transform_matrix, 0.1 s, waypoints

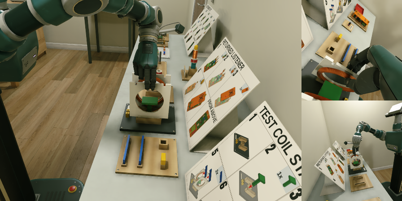R 524 -78 166, 1 -1 -100, -14 -99 0, 9, tips 14 35 125, 23 59 125, 6 59 125, -10 43 56, -22 42 51. Base. Camera 460 -763 526, 8 85 -52, 100 -7 4
matrix: 0.990 -0.140 0.012 0.524 -0.140 -0.990 -0.006 -0.078 0.013 0.005 -1.000 0.166; gripper: 0.009; thumb: 0.014 0.035 0.125; index: 0.023 0.059 0.125; middle: 0.006 0.059 0.125; ring: -0.010 0.043 0.056; little: -0.022 0.042 0.051
base: 0.000 0.000 0.000

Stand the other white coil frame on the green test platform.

matrix: 0.990 -0.139 0.018 0.524 -0.139 -0.990 -0.004 -0.078 0.018 0.001 -1.000 0.166; gripper: 0.008; thumb: 0.014 0.034 0.125; index: 0.023 0.060 0.125; middle: 0.006 0.060 0.125
base: 0.000 -0.001 0.000
